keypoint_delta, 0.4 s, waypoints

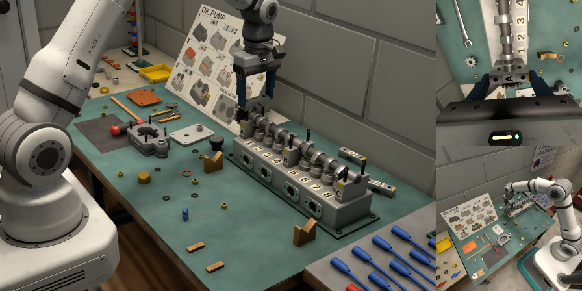R 100 539 1225, 1 100 0, -82 0 -57, 76. Base. Camera 709, 1 48 88, 100 -1 0

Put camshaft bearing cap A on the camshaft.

R500519500494500496508500506 B500500500
